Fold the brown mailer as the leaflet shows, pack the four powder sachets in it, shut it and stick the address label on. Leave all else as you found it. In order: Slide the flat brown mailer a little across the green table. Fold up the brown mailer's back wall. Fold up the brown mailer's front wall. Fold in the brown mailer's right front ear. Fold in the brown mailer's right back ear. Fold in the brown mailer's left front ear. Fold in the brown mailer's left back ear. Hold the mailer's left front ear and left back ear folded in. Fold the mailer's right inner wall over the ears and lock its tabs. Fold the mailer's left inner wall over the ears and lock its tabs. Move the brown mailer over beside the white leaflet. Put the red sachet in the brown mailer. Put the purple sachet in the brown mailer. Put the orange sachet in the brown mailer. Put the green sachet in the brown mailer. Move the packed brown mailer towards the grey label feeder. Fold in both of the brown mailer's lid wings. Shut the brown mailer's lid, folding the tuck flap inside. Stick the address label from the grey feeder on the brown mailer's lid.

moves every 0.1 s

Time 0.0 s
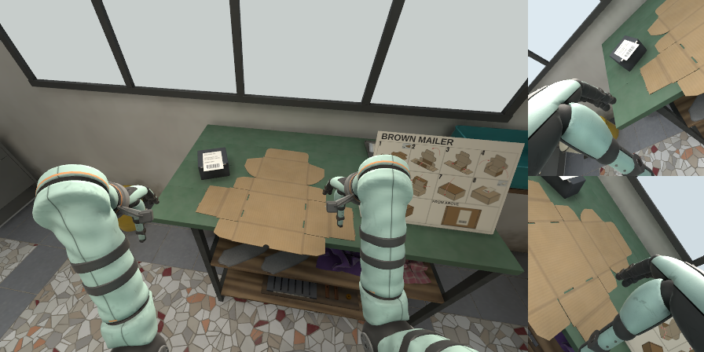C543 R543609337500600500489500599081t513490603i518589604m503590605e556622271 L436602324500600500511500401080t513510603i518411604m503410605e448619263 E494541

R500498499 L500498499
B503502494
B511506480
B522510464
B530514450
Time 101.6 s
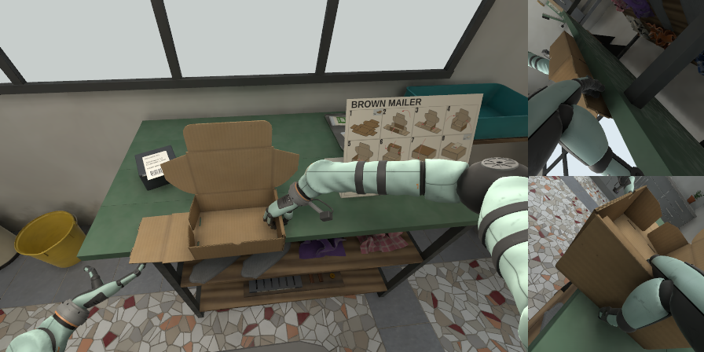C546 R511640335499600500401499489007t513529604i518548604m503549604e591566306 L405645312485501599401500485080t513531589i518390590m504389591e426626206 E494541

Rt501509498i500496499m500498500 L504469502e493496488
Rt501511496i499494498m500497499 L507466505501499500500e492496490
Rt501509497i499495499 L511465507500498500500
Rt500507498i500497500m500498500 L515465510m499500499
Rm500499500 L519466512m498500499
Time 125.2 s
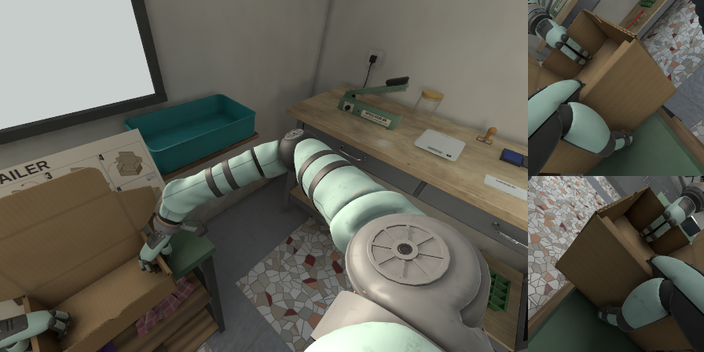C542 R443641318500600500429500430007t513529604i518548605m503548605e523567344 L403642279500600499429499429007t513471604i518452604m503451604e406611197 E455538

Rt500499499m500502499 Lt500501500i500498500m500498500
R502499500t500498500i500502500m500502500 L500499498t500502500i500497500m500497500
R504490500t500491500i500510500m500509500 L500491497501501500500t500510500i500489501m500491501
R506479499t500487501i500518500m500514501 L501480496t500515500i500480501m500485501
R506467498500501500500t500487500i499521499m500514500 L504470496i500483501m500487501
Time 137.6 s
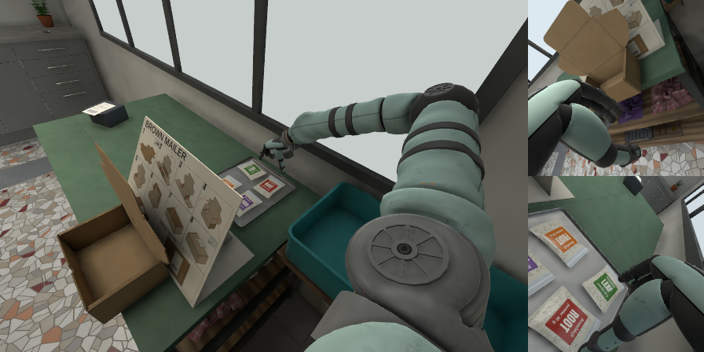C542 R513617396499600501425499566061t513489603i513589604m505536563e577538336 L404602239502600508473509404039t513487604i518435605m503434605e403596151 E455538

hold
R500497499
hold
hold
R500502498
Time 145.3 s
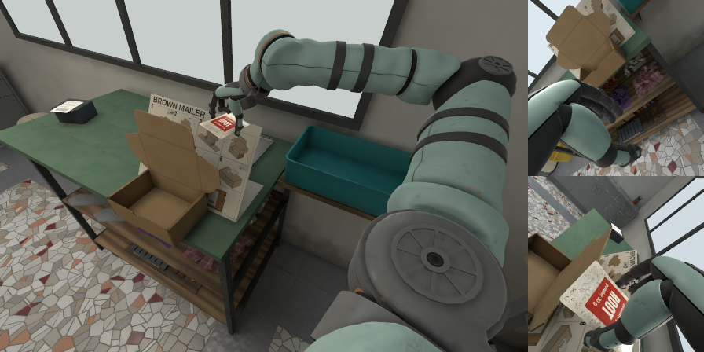C542 R481565366485598511420482557044t513501604i512578605m505537553e578527331 L404602239502600508473509404039t513487604i518435605m503434605e402596151 E455538

hold
hold
R483503482500500498500t499507501i501493501
R467509468500499495500
R462510463500499494500
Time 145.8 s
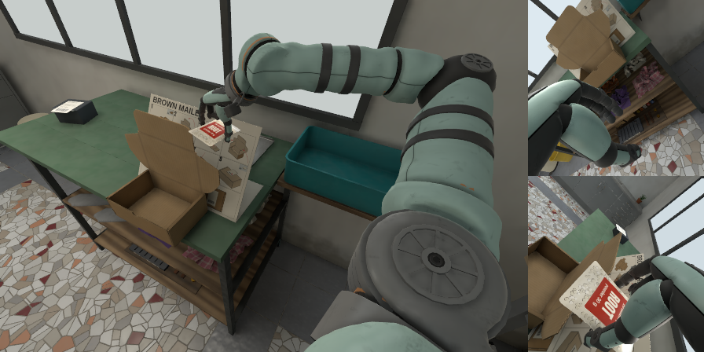C542 R474567359489599510419485557044t513501605i513578606m505537553e571528336 L403602239502600508473509404039t513487604i518435605m503434605e402596151 E455538

R462511465500499495500
R462517475500499496500
R464524488500499496500
R465530500500499497500e456510511
R465535509500499498500e459515509
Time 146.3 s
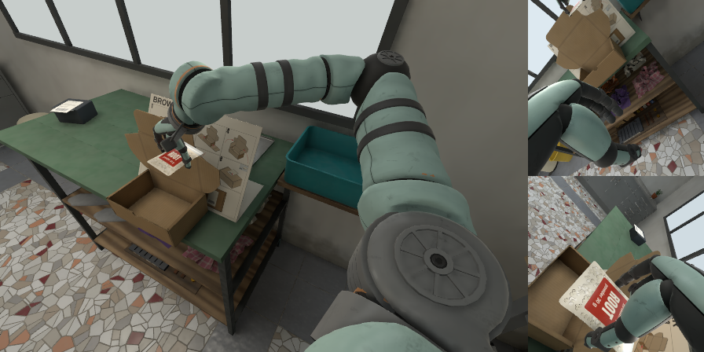C542 R455577349497599510417492556044t512501605i513578606m505537553e547531344 L404602239502600508473509404039t513487604i518435605m503434605e403596151 E455538

R465537513500499498500
R466537514500499498500
R466537513501499498500
R466537513501499498500
R469538517
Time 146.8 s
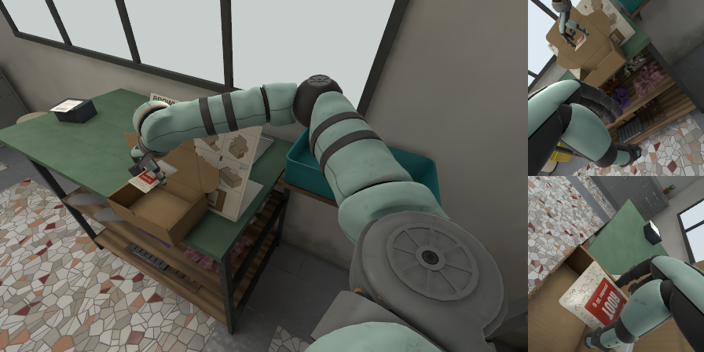C542 R435598355503600509416497554044t512501605i513578606m505537553e525543346 L404602239502600508473509404039t513487604i518435605m503434605e403596151 E455538

R472539521501500500500
R474539523501500500500
R477539522501500500500
R487539514501500500500
R497539505
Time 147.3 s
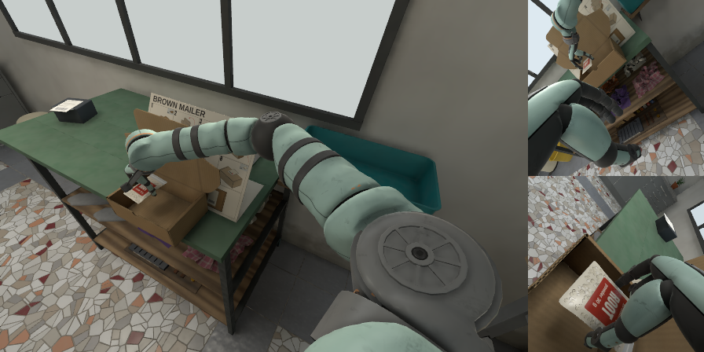C542 R420622366506599509416500554044t512501605i513578606m505537553e509559341 L404602239503600508473509404039t513487604i518435605m503434605e403596151 E455538

R502539502e492522493
R503537501
R503527501
R502516501
R501507500
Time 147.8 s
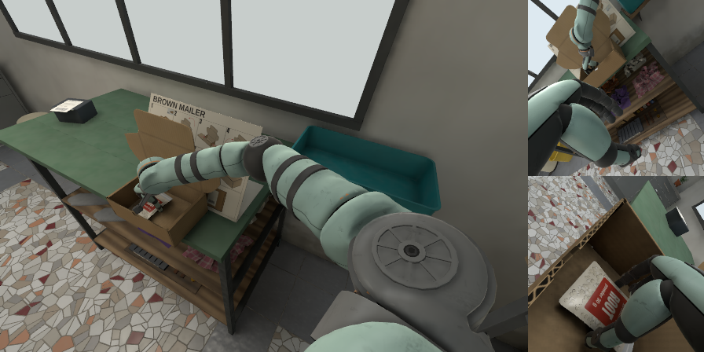C542 R420639367505599510416499554044t512501605i513578606m505537553e505569338 L404602239503600508473509404039t513487604i518435605m503434605e403596151 E455538

hold
hold
hold
hold
R502498500
R503498500
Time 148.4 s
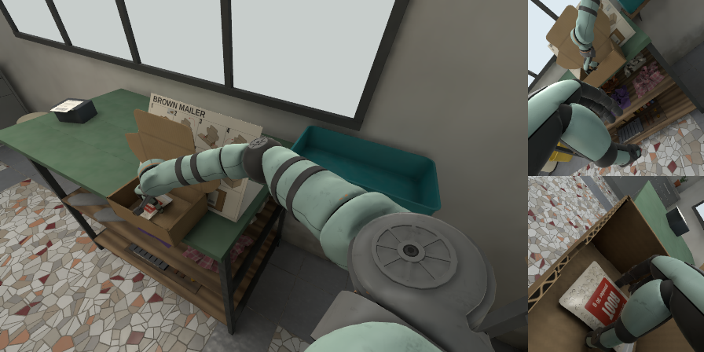C542 R420640367505599510416499554044t512501605i513578606m505537553e506569338 L404602239503600508473509404039t513487604i518435605m503434605e403596151 E455538

hold
R502499500
hold
hold
Rt501505500i500495500
Rt500502500i500498500
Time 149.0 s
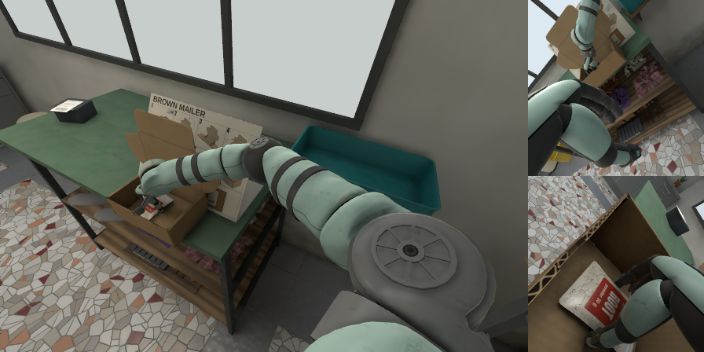C542 R420641367505599510416499554044t512501605i513578606m505537553e506569338 L404602239503600508473509404039t513487604i518435605m503434605e403596151 E455538

Rt500499500i500501500
Rt500499500i500501500
Rt500498500i500502500
Rt500498500i500502500
Rt500494500i500506500m500500501
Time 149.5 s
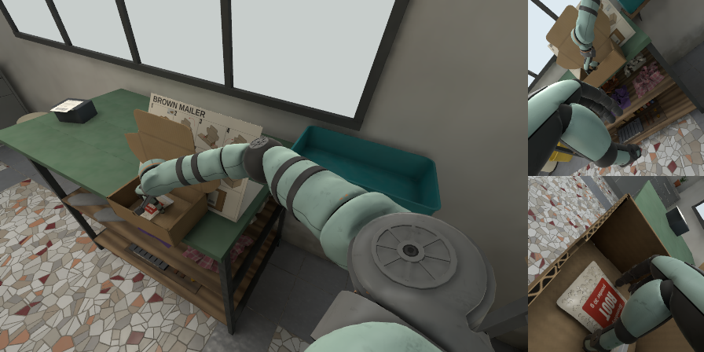C542 R420641367505599510416499554048t512498605i513581605m505537553e506569338 L404602239503600508473509404039t513487604i518435605m503434605e403596151 E455538

Rt500492499i500508499m500499505
Rm500499506
Rt501496499m500499506
Rm500500505
hold
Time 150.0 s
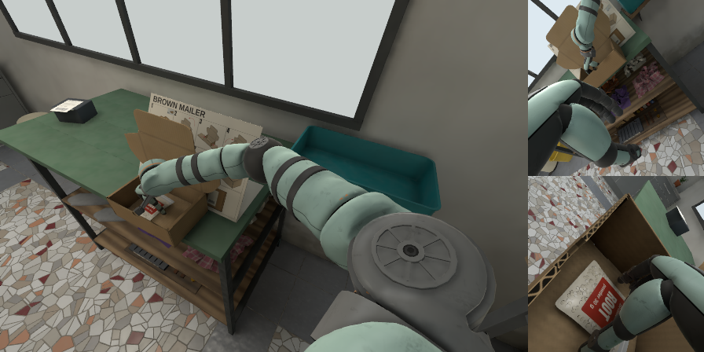C542 R420641367505599510416499554059t513490603i513587605m505536560e506569338 L404602239503600508473509404039t513487604i518435605m503434605e403596151 E455538

hold
R501497499i500502499
R501494499
R502479499
R503462499
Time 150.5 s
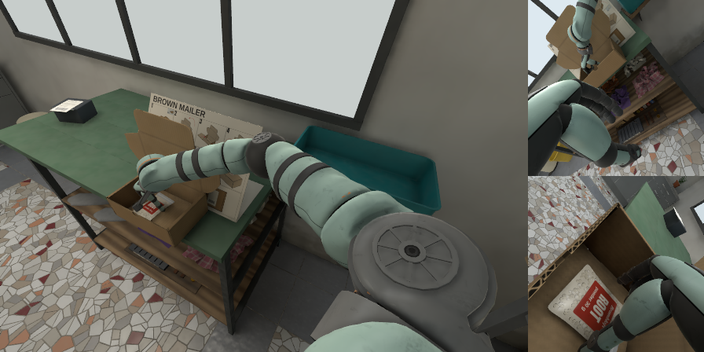C542 R421635367505599510416499554059t513490603i513585605m505536562e507567339 L404602239503600508473509404039t513487604i518435605m503434605e403596151 E455538

R505451498
R507448495e512469508
R515451488e519468509
R523455481499500501500e526470510
R527458479499500501500
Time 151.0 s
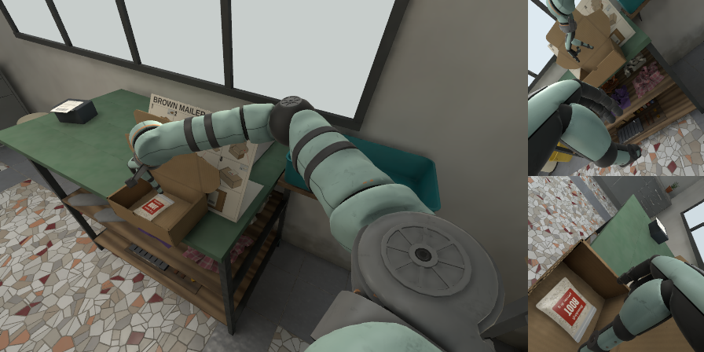C542 R428609361503599510416497554059t513489603i513585605m505536562e518551345 L404602239503600508473509404039t513487604i518435605m503434605e404596151 E455538

R529458480500500501500
R532459483499500501500
R535460485499500502500
R537461486499501502500
R537461487499501502500
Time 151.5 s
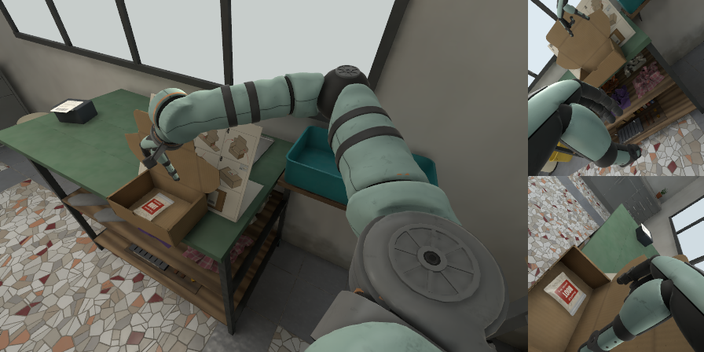C542 R444590353499599511417493555059t513489603i513585605m505536562e537537346 L404602239503600508473509404039t513487604i518435605m503434605e403596151 E455538

R537462487499500502500
R537462488499500502500
R537465496499501502500
R536470505499501502500
R536476519499501503500
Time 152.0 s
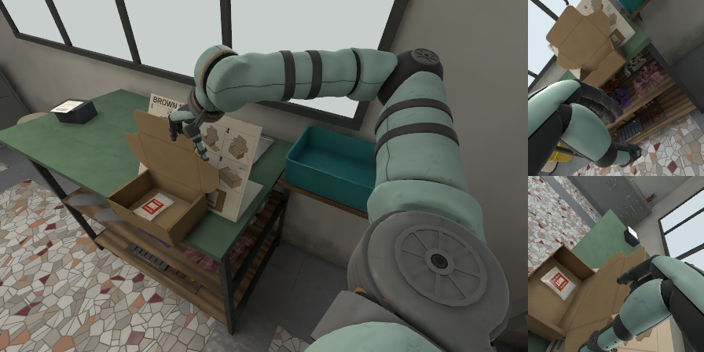C542 R465570351493599510418489556059t513489603i513585605m505536562e560528341 L404602239503600508473509404039t513487604i518435605m503434605e403596151 E455538

R537482531500501504500
R538485536500501505500
R535486534500501505500
R521490520
R507495506500500501500
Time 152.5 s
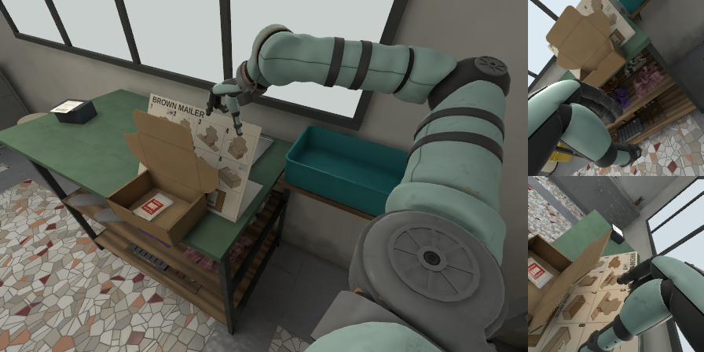C542 R480563366486598510419483557059t513489603i513585605m505536562e577528332 L403602239502600508473509404039t513487604i518435605m503434605e402596151 E455538

hold
hold
hold
hold
R501499498
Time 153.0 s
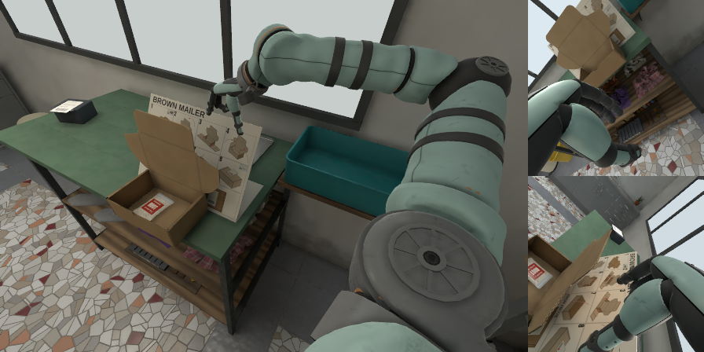C542 R480563366486598510419483557059t513489603i513585605m505536562e578528332 L403602239503600508473509404039t513487604i518435605m503434605e403596151 E455538

hold
R500499498
hold
hold
hold
B500498501
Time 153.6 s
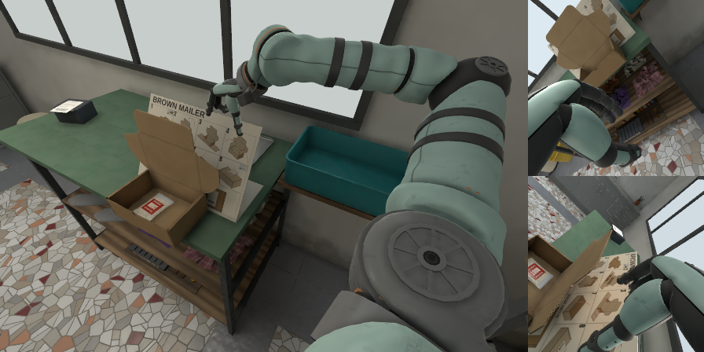C542 R480564366486598510419483557059t513489603i513585605m505536562e578528332 L403602239503600508473509404039t513487604i518435605m503434605e403596151 E455538

B501491505
B503480511
B504469517
B505460521
B507453526
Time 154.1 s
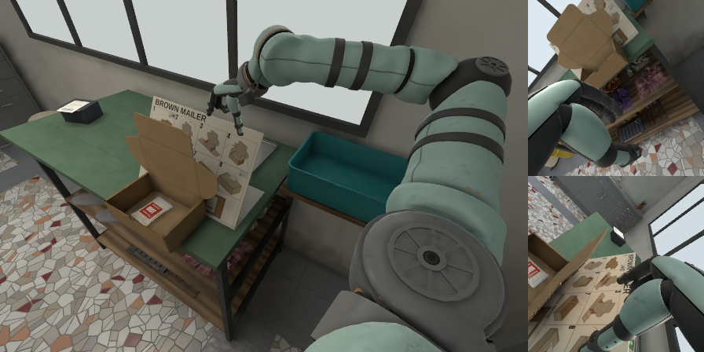C541 R481563367486598510419483557059t513489603i513585605m505536562e579528333 L404602240503600509473509404039t513487604i518435605m503434605e403596153 E455538

B508446530
B508441532
B509437534
B510435535
B510435536
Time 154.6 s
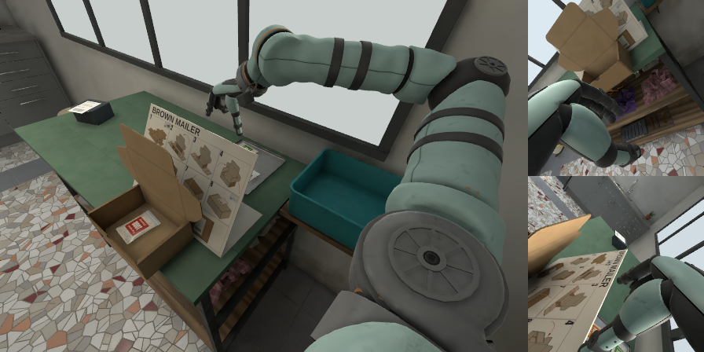C542 R480563366486598510419483557059t513489603i513585605m505536562e577528333 L403602239503600509473509404039t513487604i518435605m503434605e403596152 E455538

B509437535
B509441532
B508446529
B506453526
B505460522
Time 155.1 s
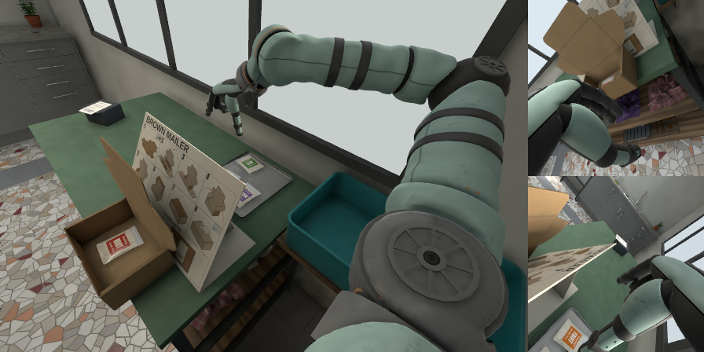C542 R480564366486598510420483557059t513489603i513585605m505536562e577528331 L403602238502600508473508404039t513487604i518435605m503434605e402596150 E455538

B504470517
B503480511
B502490505
hold
hold
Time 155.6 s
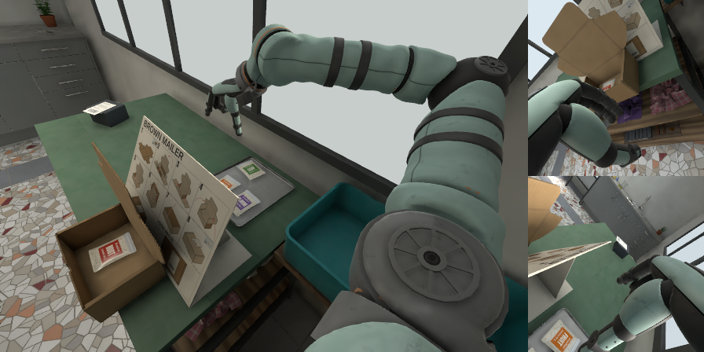C542 R480564365486598510419483557059t513489603i513585605m505536562e577528331 L403602238502600508473509404039t513487604i518435605m503434605e402596150 E455538

hold
hold
hold
hold
hold
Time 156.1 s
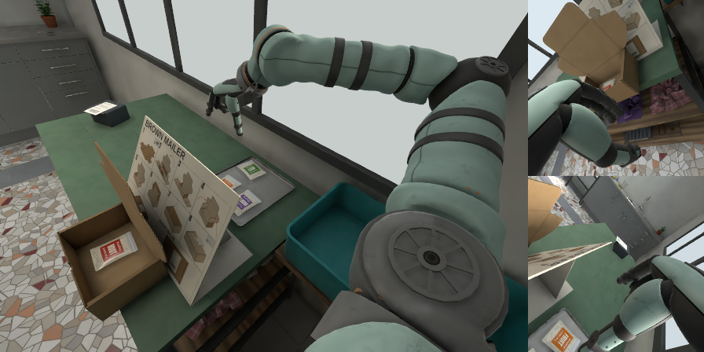C542 R480564366486598510420483557059t513489603i513585605m505536562e577528332 L403602239502600508473509404039t513487604i518435605m503434605e403596151 E455538

hold
R511515509499503499500
R523533520498506497500
R527539524497507497500
R525540523497506497500
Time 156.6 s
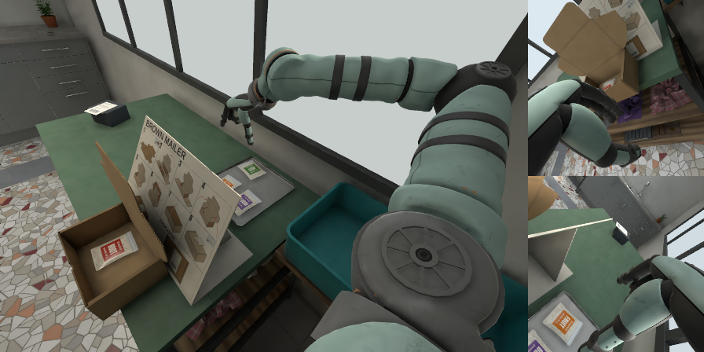C542 R488576373490599508423487563059t513489603i513585605m505536562e580529331 L403602239503600508473509404039t513487604i518435605m503434605e403596151 E455538

R515545514497506497500
R504549503498506496500
R499550497498506496500
R497551495498506497500
R497552495498506498500
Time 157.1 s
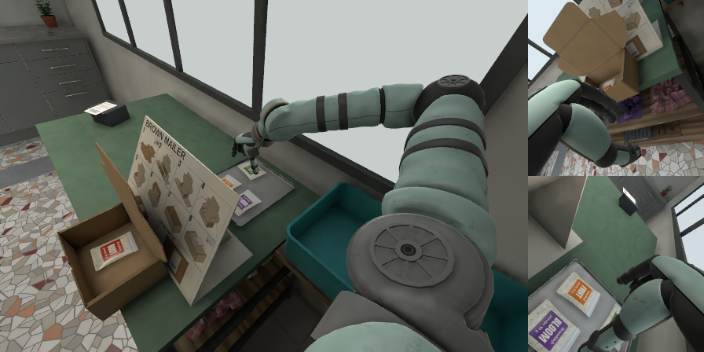C542 R491601376496600504430495571059t513489603i513585605m505536562e576536336 L403602239503600508473509404039t513487604i518435605m503434605e403596151 E455538

R498548496498506498500
R499528497
R500508498500501499500
Re497497501
hold
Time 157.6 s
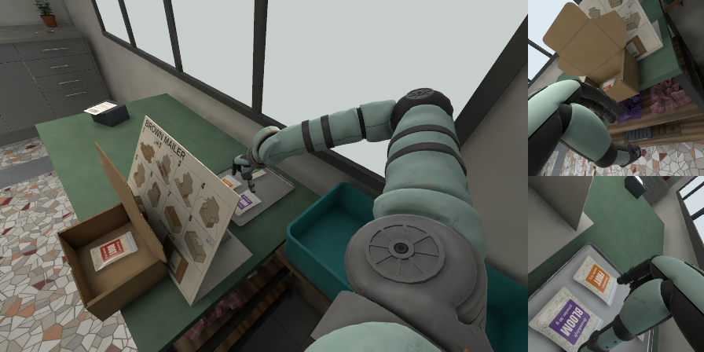C542 R490618375499600501434499575059t513489603i513585605m505536562e571542339 L404602239502600508473509404039t513487604i518435605m503434605e403596151 E455538

hold
R501521500500497500500
R502544501500495500500
R502548500500496500500
R502542499
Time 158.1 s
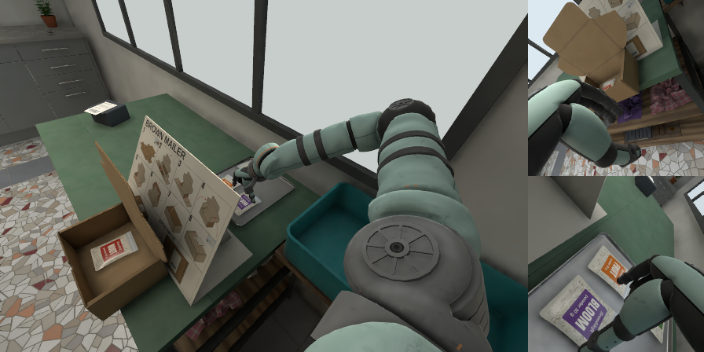C542 R491632375499600501431499572059t513489603i513585605m505536562e568549341 L403602239503600508473509404039t513487604i518435605m503434605e403596151 E455538

R501530499
R500518499
R500507498
R501501499
Ri500504499
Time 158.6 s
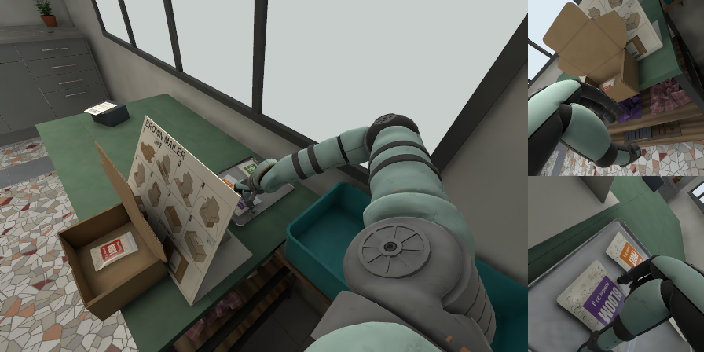C542 R491642375499600501430499572059t513489603i513586605m505536562e566555343 L404602239502600508473509404039t513487604i518435605m503434605e403596151 E455538

Ri500505498
Rt500502501i500498500
Rt500505501i500495501
R501501499i500495500
Rt500506501i500497500
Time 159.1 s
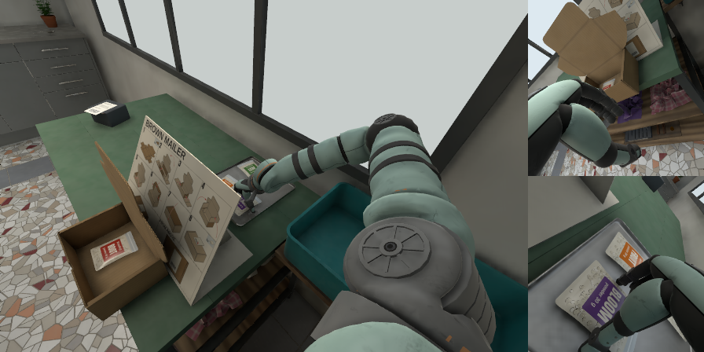C542 R491642376499600501430499572057t513490603i513583606m505536562e566555343 L403602239503600508473509404039t513487604i518435605m503434605e403596151 E455538

Ri500498500
R501502499i500498500
R501502499500500500500
Ri500499499
Ri500502499
Rt500502501i500501500
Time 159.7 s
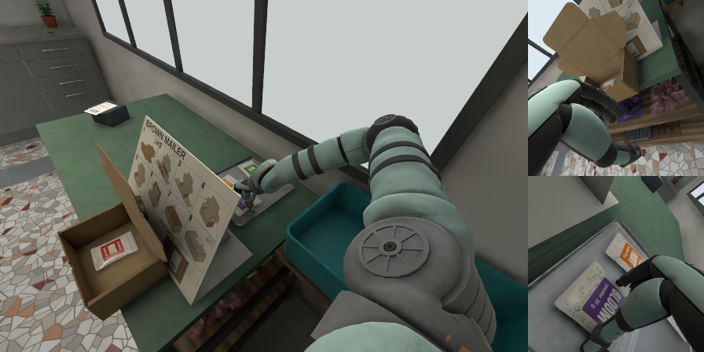C542 R491642376499600502430498572054t512492603i512582606m505536562e566556343 L403602239503600508473509404039t513487604i518435605m503434605e403596151 E455538

Rt500506502i500496501m500500498
Rt500508503i500494502m500500497
hold
Ri501493501m500500497
R501503500
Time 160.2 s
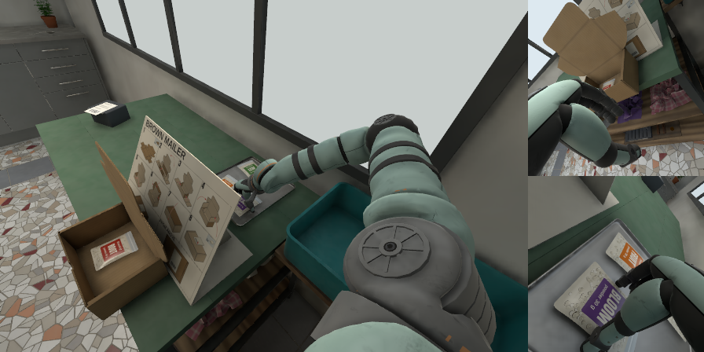C542 R491642376499600501430498572053t512493604i512580606m505537559e566556343 L403602239503600508473509404039t513487604i518435605m503434605e403596152 E455538

hold
Rm500500497
R501498500
R501493500
R501486499t501509502i500498500m500500498
R501468499
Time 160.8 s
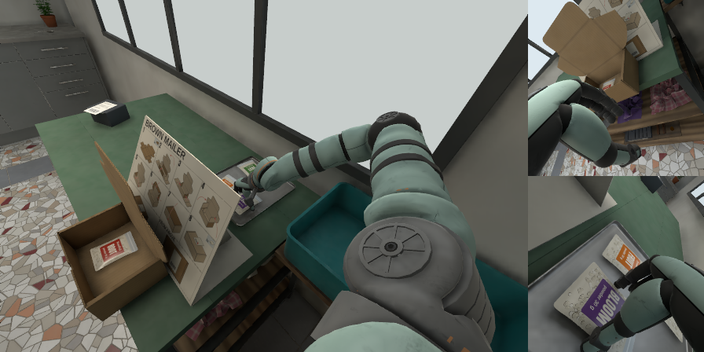C542 R491639375499600501430498572050t512494605i513577607m505537555e567553342 L404602239503600508473509404039t513487604i518435605m503434605e403596151 E455538

R501453498
R502447499501499501500t500506501m500501499
R502446500501497502500
R502446502502496503500
R502446502502496503500
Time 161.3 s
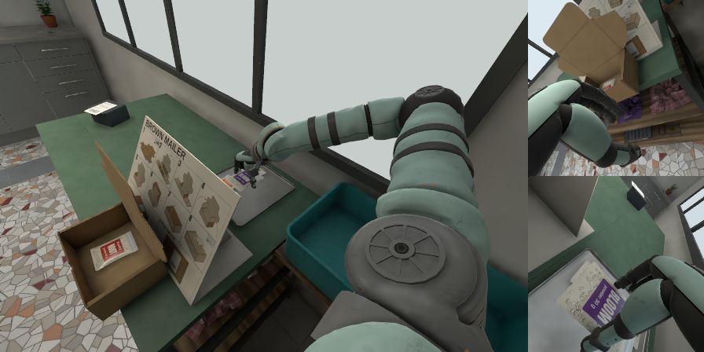C542 R491612376496600504428495569049t513496605i513577607m505538553e574539337 L404602239503600508473509404039t513487604i518435605m503434605e403596151 E455538

R502446502502496503500
R502447502502495503500
R503447502502495503500
R501448500502496503500
R491453490502496502500
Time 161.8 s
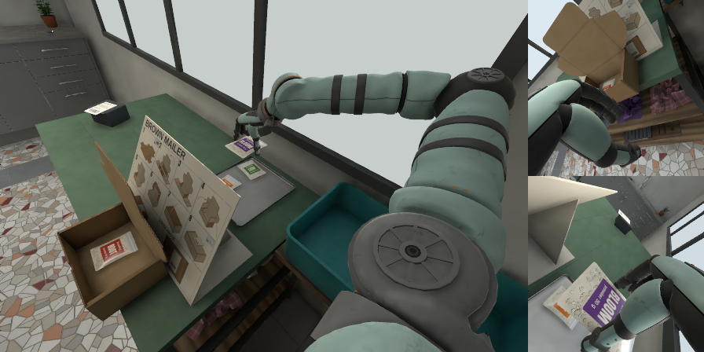C542 R492583378490599508423487563048t513496605i513577607m505538553e581531330 L403602239502600508473509404039t513487604i518435605m503434605e403596151 E455538

R480459480502496502500
R474462475502497502500
R475465476501497502500
R485478485
R496492494500499501500
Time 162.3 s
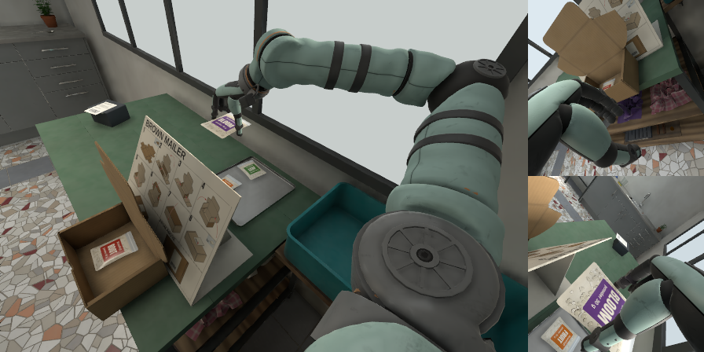C542 R481565367487599510420483558048t513497605i513577607m505538553e578529332 L404602239503600508473509404039t513487604i518435605m503434605e403596151 E455538

hold
hold
hold
hold
hold
R500499499
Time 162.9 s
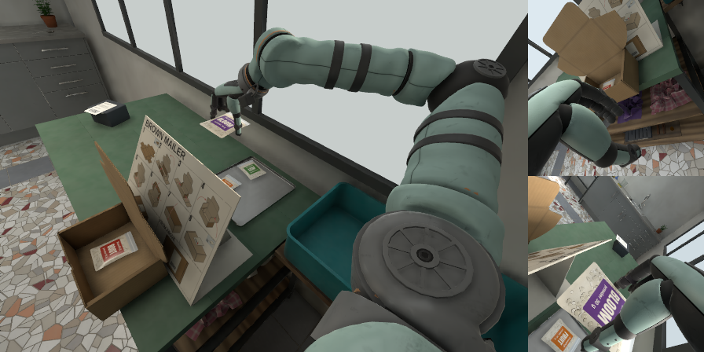C542 R481565367486599510420483557048t513497605i513576607m505538553e578529332 L403602239503600508473509404039t513487604i518435605m503434605e403596151 E455538

hold
R500498500
hold
hold
B500502499
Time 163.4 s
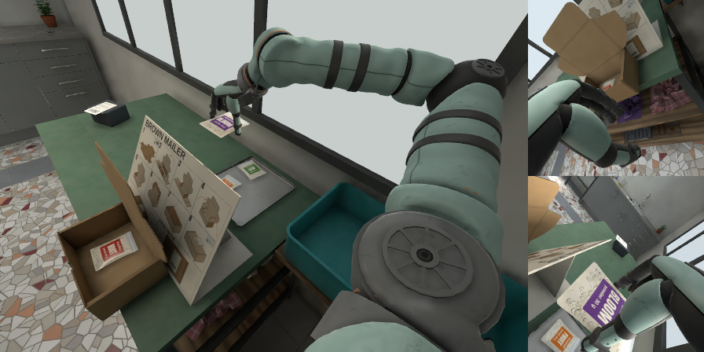C542 R480565367486599510420483557048t513497605i513576607m505538553e577529332 L403602239502600508473509404039t513487604i518435605m503434605e403596151 E455538

B499510495
B498520490
B497530484
B496540480
Rt500506501i500498500 B495548476
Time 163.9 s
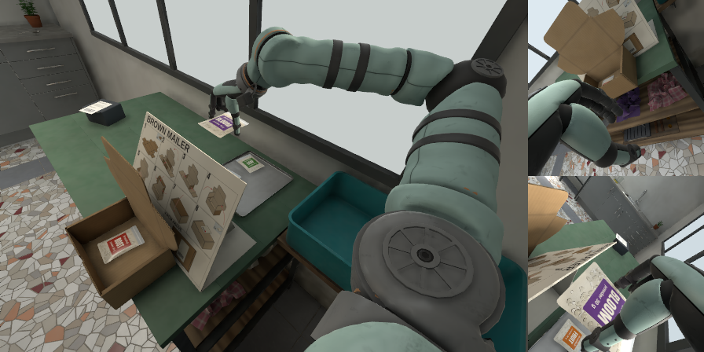C542 R480565367486599510420483557048t513497605i513577607m505538553e577529334 L403602238502600508473509404039t513487604i518435605m503434605e405596151 E455538

B494555472
B494560469
R501499499 B494563468
B494565467
B494565467
